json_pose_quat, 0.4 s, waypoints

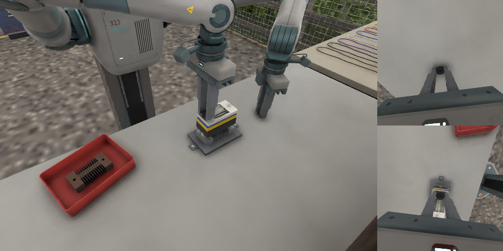R 578 11 127, 0 0 -100, -100 1 0, 26. L 590 257 15, 0 0 -100, 89 -45 0, 25. Base. Camera 927 -278 512, -60 39 -70, 56 83 -1
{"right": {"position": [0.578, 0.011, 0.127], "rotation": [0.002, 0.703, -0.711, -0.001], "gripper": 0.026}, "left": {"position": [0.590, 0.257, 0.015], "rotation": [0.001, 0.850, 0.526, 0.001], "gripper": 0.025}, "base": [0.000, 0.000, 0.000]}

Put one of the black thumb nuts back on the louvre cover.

{"right": {"position": [0.579, 0.010, 0.124], "rotation": [0.003, 0.843, -0.538, 0.000], "gripper": 0.037}, "left": {"position": [0.589, 0.257, 0.016], "rotation": [0.002, 0.853, 0.522, 0.001], "gripper": 0.013}, "base": [0.000, 0.000, 0.001]}
